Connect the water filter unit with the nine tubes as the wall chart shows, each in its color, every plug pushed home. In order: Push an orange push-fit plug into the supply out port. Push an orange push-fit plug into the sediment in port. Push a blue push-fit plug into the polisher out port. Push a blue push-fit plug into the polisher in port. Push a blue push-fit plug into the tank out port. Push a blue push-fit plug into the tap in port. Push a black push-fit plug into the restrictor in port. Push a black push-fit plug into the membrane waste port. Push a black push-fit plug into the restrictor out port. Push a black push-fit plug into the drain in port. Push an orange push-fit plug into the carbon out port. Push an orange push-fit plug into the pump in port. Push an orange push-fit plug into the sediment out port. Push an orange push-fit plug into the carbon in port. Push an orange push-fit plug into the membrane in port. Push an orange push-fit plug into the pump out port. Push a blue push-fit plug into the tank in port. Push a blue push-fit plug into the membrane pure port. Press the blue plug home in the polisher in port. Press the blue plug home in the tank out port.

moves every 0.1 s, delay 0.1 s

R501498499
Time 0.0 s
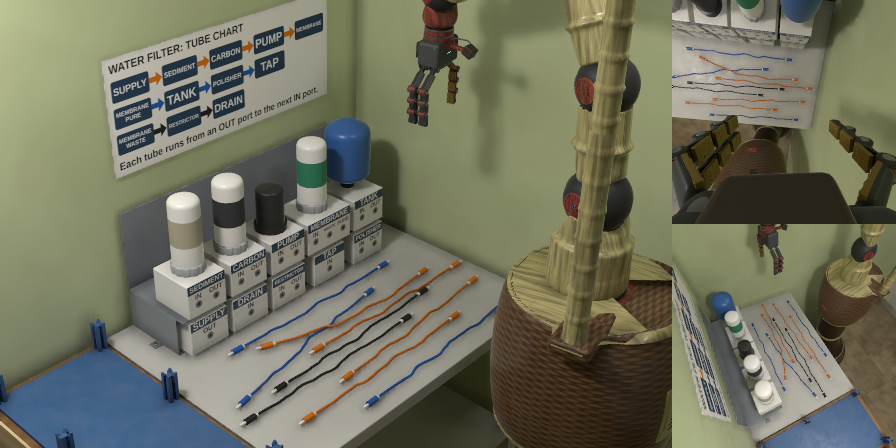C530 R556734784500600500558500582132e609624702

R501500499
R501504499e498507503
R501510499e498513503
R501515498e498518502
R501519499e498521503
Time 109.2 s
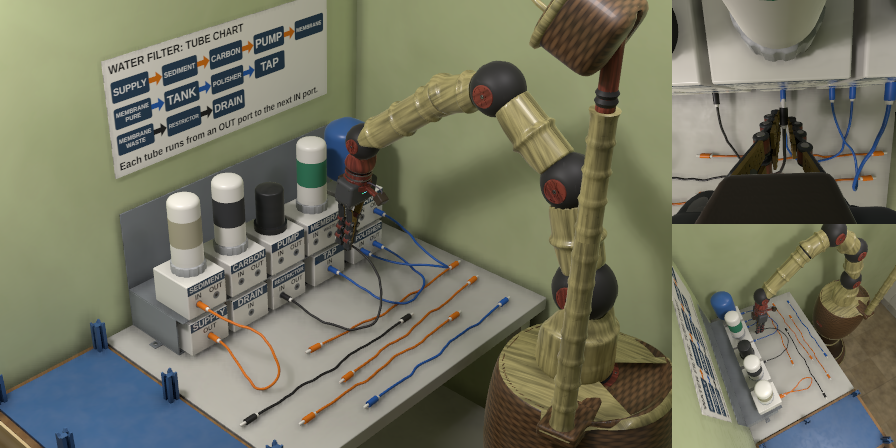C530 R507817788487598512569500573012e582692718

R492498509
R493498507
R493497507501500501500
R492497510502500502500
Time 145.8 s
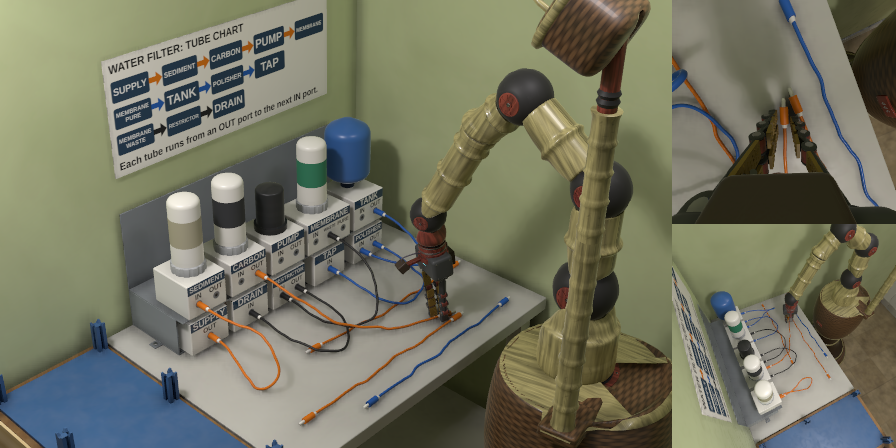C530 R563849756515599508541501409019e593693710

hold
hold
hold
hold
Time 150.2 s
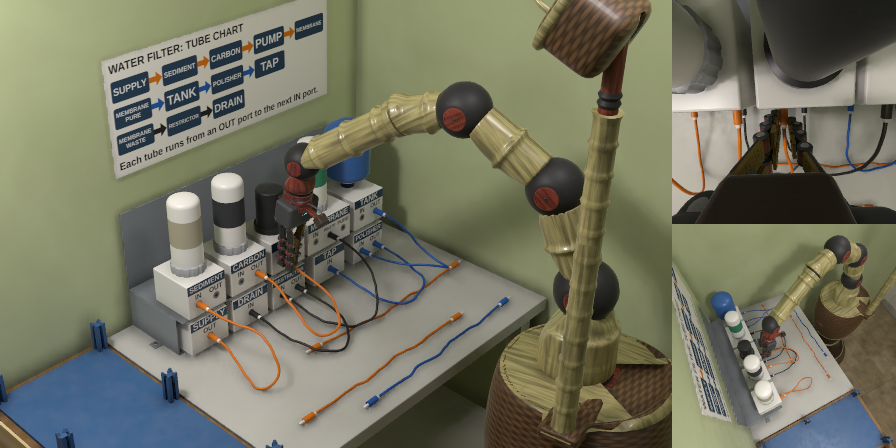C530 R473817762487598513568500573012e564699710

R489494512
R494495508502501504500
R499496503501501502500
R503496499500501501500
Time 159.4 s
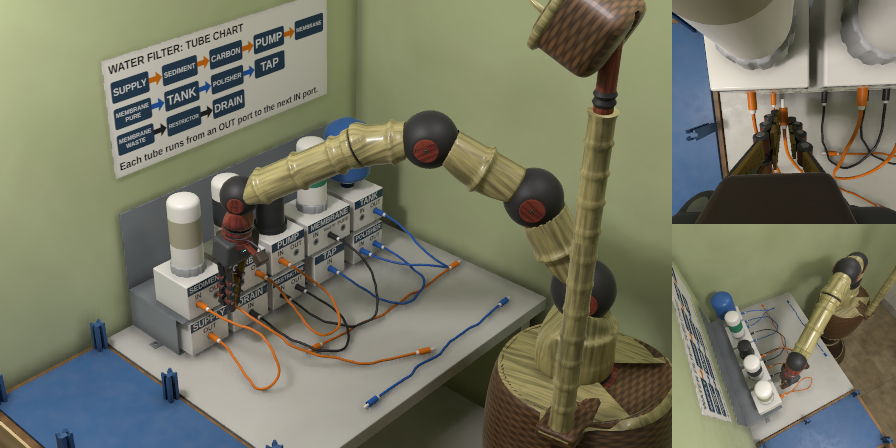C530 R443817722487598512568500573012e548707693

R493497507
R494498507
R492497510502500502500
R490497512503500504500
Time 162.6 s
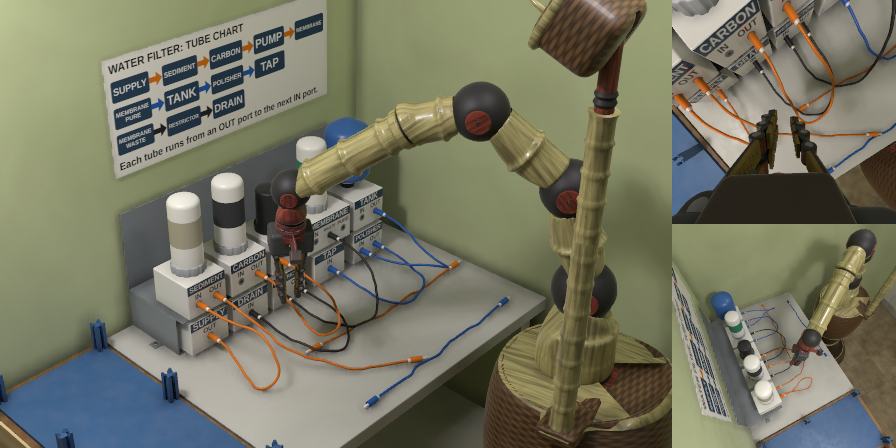C530 R479810719497598518599501516020e570691688

R561505497500533499500
R561508497500533499500
R559510497500533499500
R558512497500533499500
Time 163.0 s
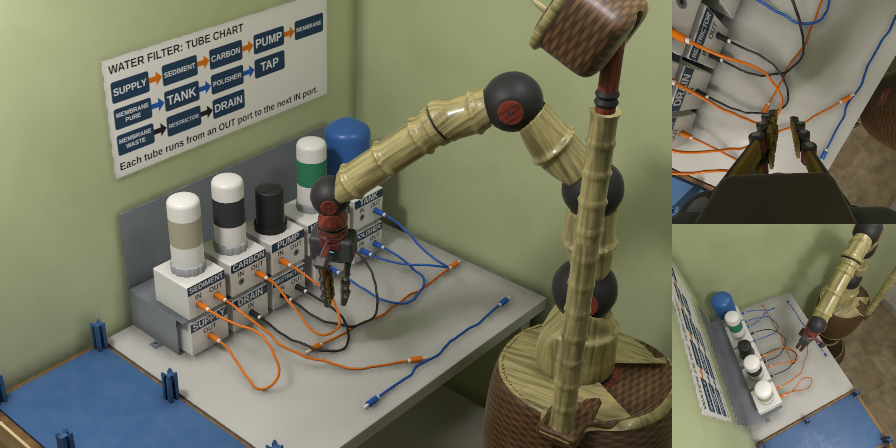C530 R504813717505598517595501468020e584685686

R557515497500533499500
R556518497500533499500
R554521496500533500500
R551523497500532500500
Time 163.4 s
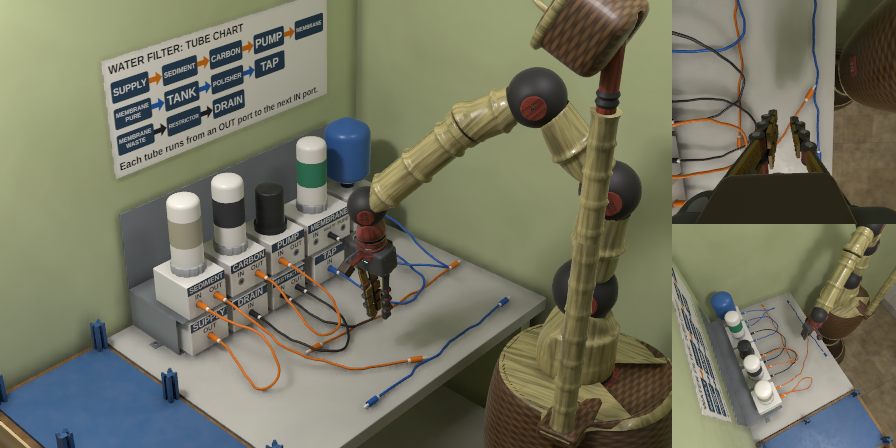C530 R528821716512598513569501428020e594683686

R548524497500529499500
R539521497500524499500
R528516498500518500500
R517509499500511500500
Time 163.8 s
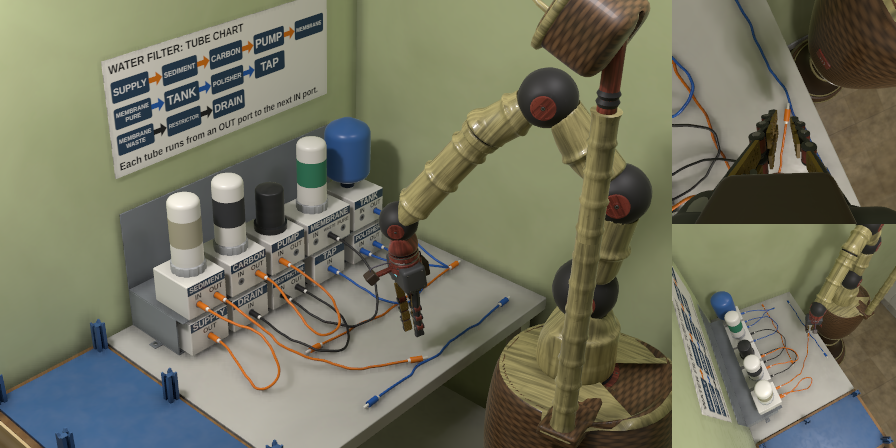C530 R545831715516598507536500407020e599683686

hold
R502499500
hold
hold
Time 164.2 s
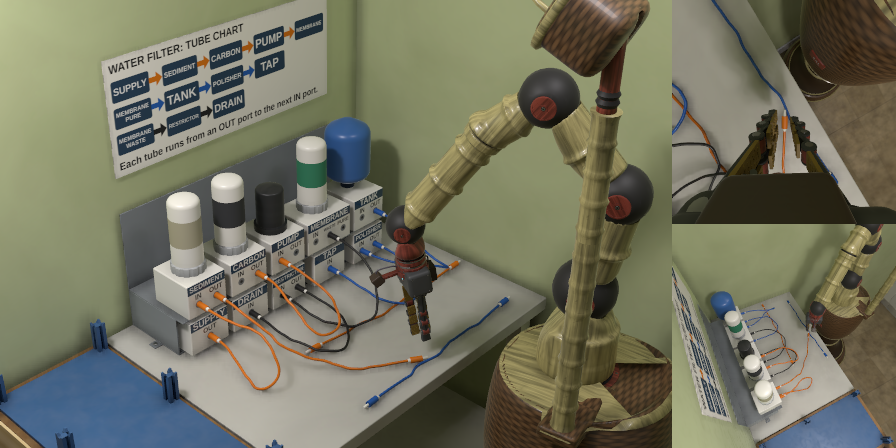C530 R548832715517598506530500405020e600684687

R496507499500501500500
R490516498500503500500
R486524497500504500500
R486527496500504500500
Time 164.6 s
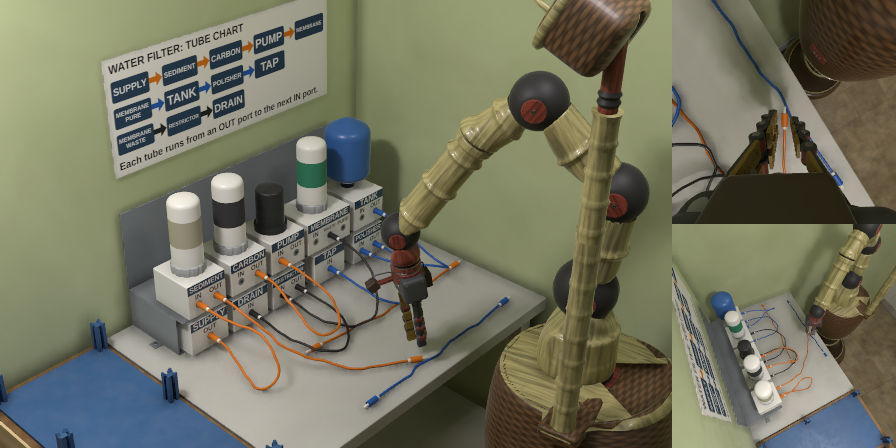C530 R545837714517598505527500404020e595686688

R492524497e473513508
R499519499500501501500e481510507
R502513500e488507505
R503510500e491507504
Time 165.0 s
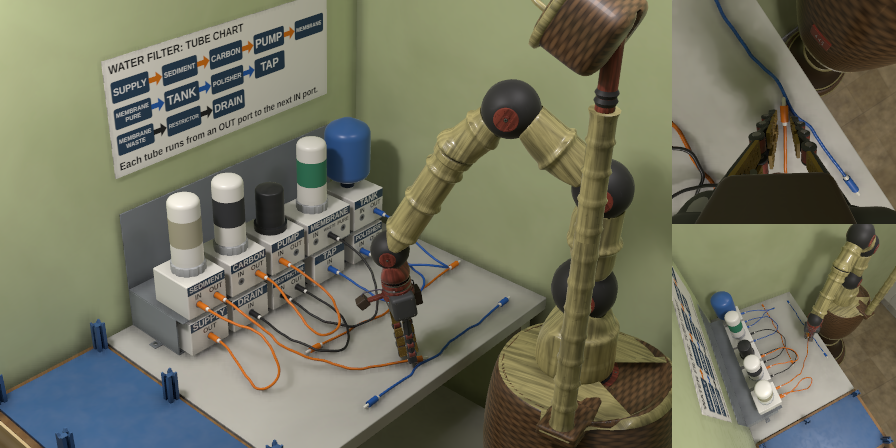C530 R542848713518598504524500403020e584691691

R501504500e495504503
R501502500500500501480e496503502
hold
hold
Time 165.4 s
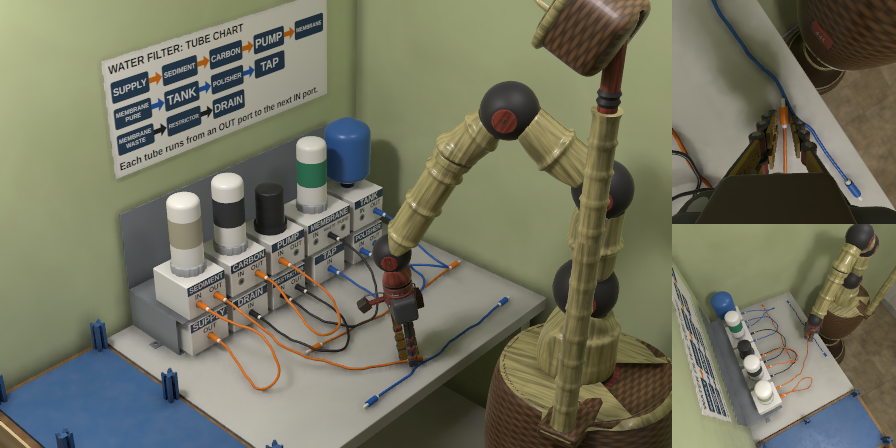C530 R542849713517598504524500403020e583692692

R501502500500500500500
hold
hold
hold
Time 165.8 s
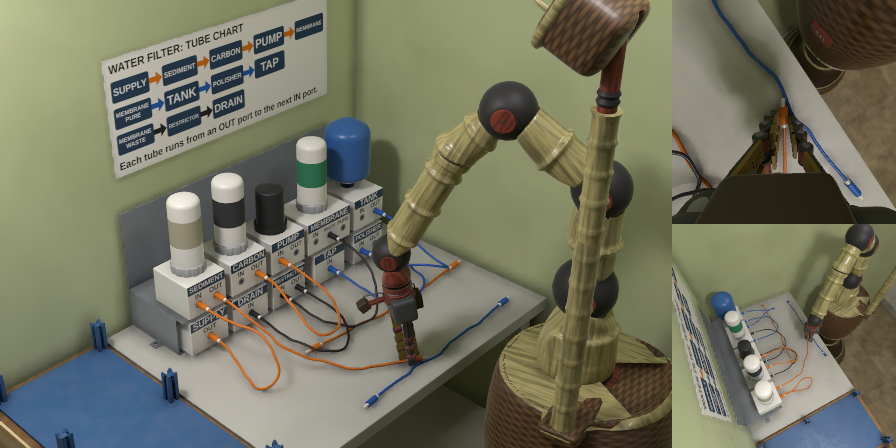C530 R542849713517598504524500403013e582692692

hold
hold
hold
hold
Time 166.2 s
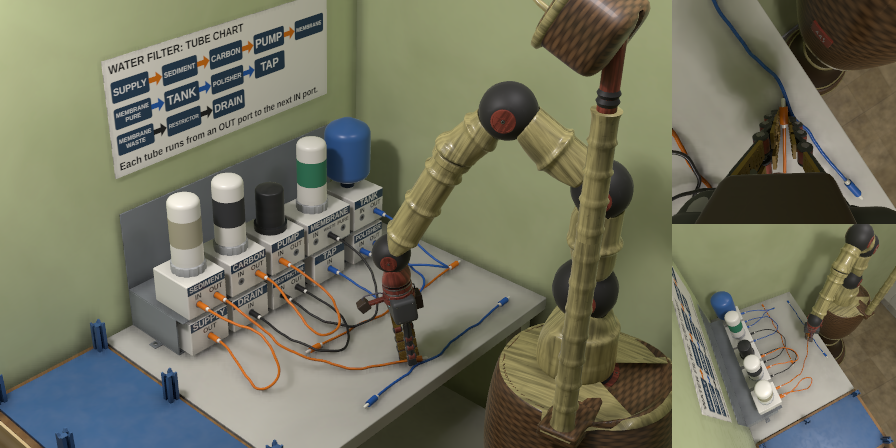C530 R542849713517598504524500403012e582692692

hold
R500491500500498500500
R498478501500494500500
R491462503500486500500
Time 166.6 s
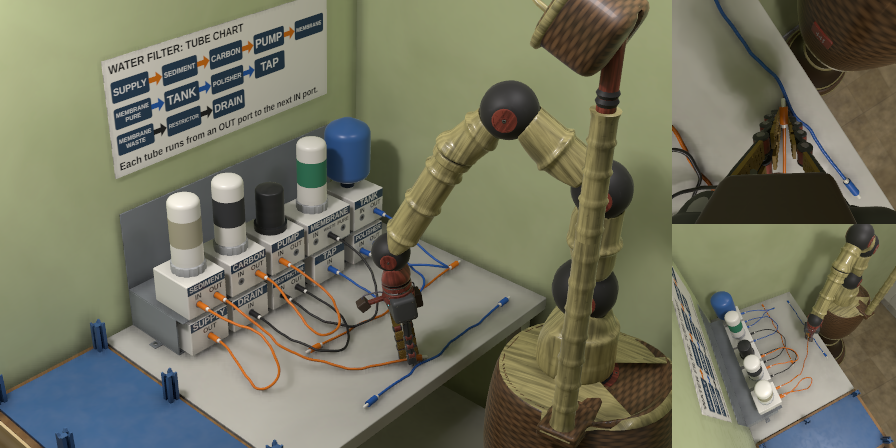C530 R541847713517598505526500403012e583692691

R484452504500479500500
R475449505499472500500
R469452506499468500500
R464459508500466500500
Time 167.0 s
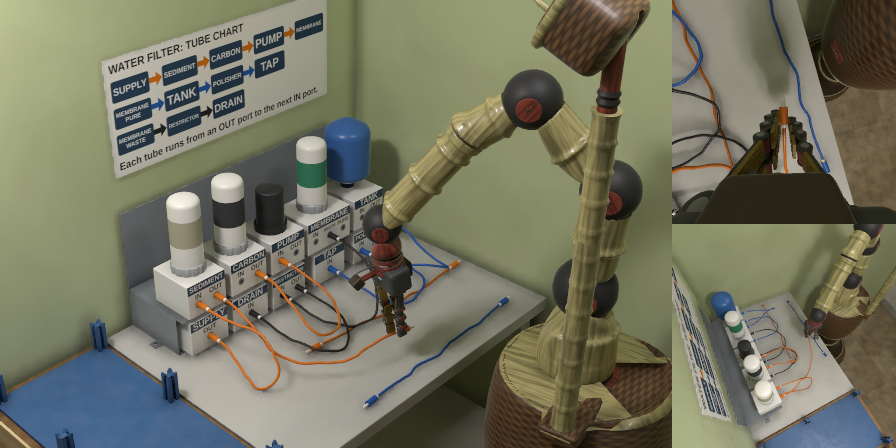C530 R533828714514599510556500417012e592685687

R462466509500466500500
R460474509500466500500
R459480509500466500500
R457485509500466500500
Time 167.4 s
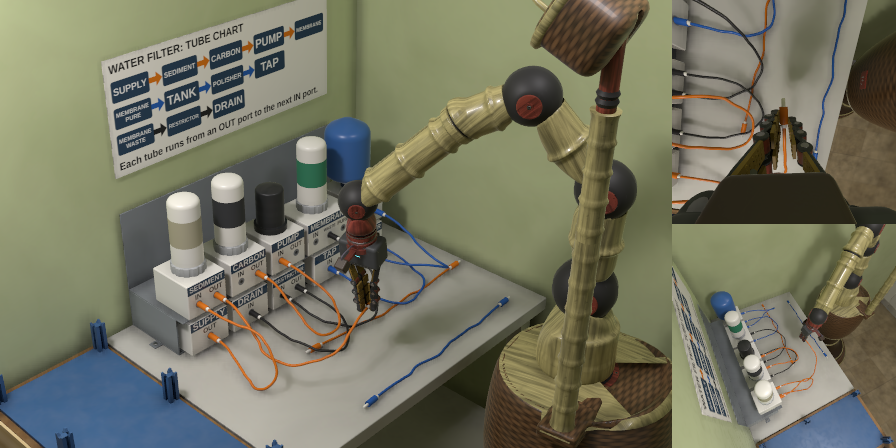C530 R516815718508598516589500455012e592682686

R456489509500466501500
R455493509499466501500
R454496509499466501500
R453498510500466501500
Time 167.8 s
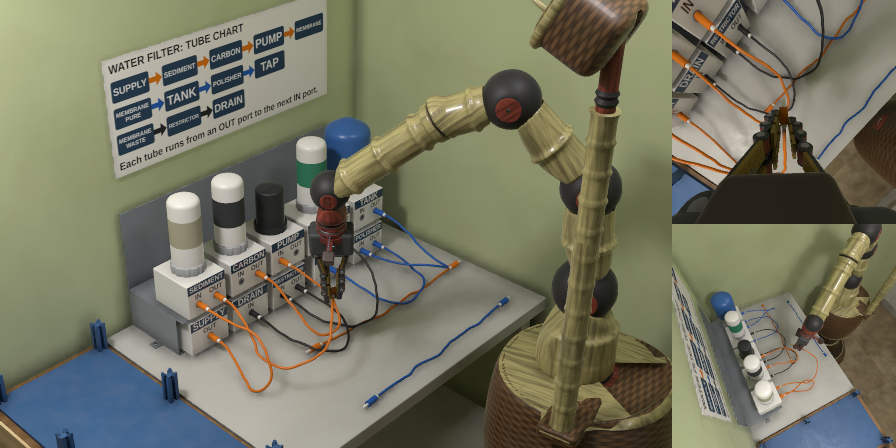C530 R497812722501599517600499503012e583685688

R453498510500466501500
R453498510500466501500
R453499511500467501500
R456504514500472501500
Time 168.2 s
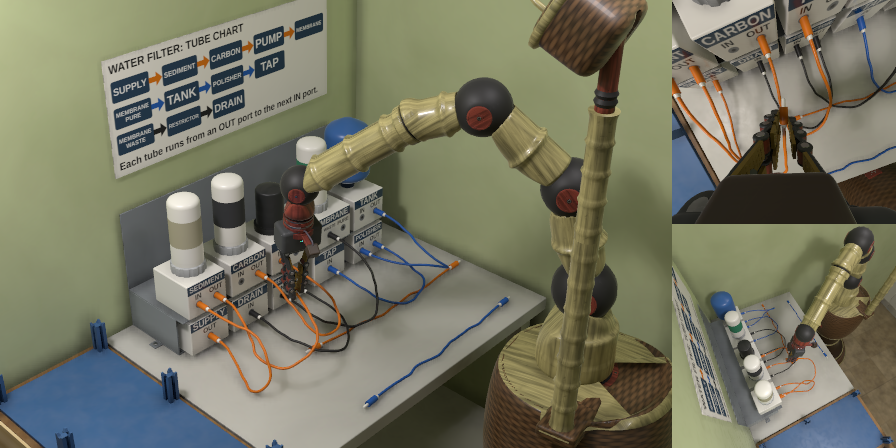C530 R476812726493599515586499550012e571690691

R461509516500478502500
R470512516500486502500
R480511514500493501500
R491505509
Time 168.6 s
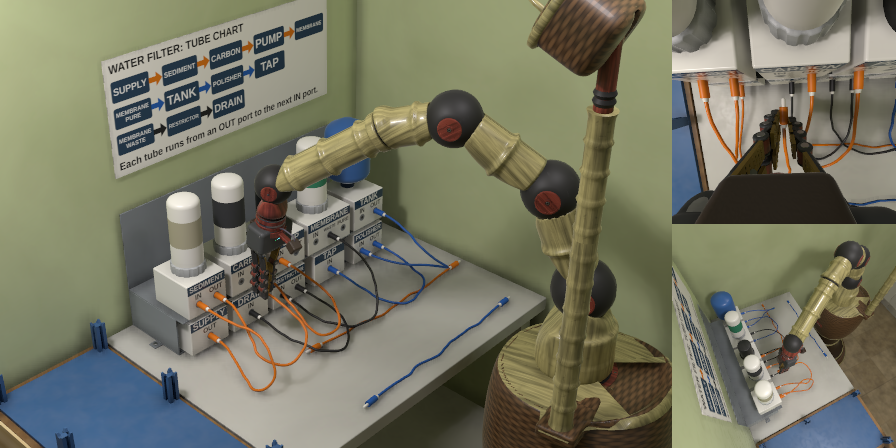C530 R460816732488599512569499572012e560698696

hold
R502498500
hold
hold
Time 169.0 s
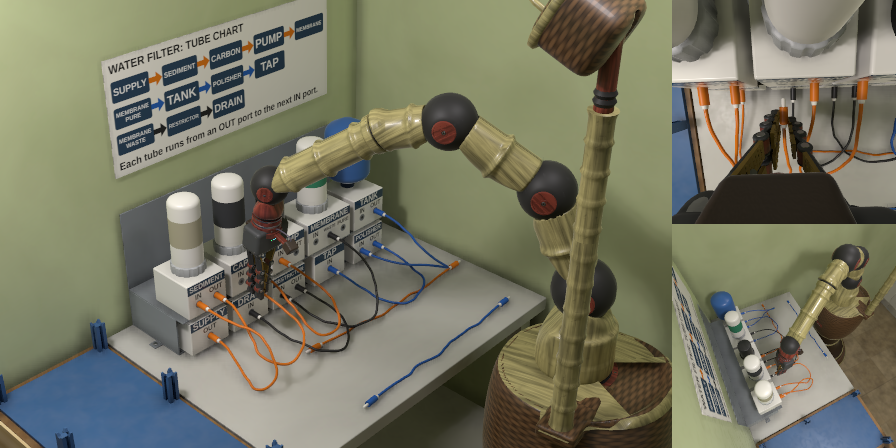C530 R458817733488598512568500573012e557700698

hold
hold
R502498501
hold
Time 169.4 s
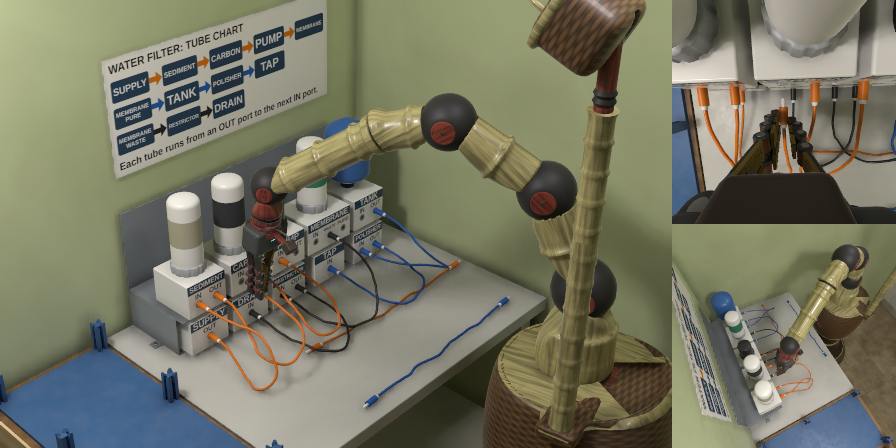C530 R458818734488598512568499573012e557701698

hold
hold
R497497504
R492497508499500501500
R491497509
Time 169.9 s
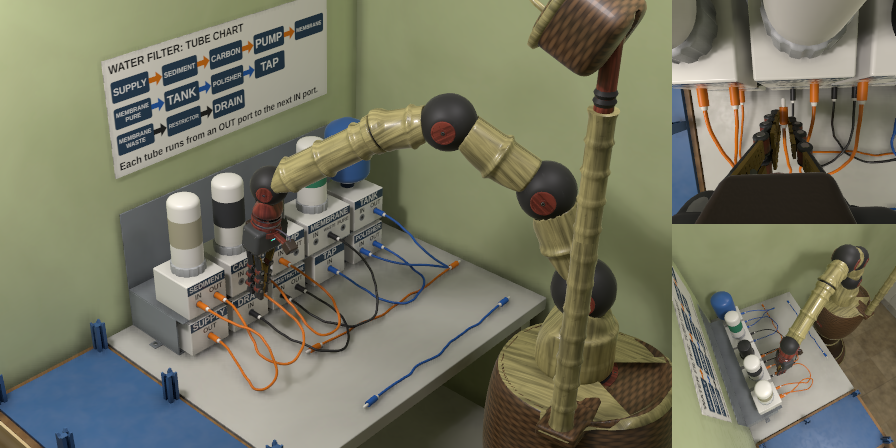C530 R458817734488598512568499573012e557701698

R493498508
R494497507
R494497507501500501500
R492496510502500502500
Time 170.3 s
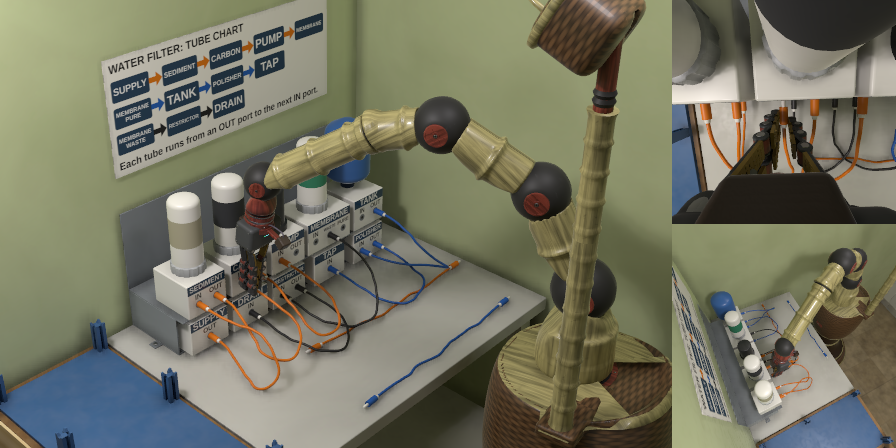C530 R454817738488599511568501573012e554703700

R489496513503500504500
R486496514504500505500
R484495516504500506500
R484495516
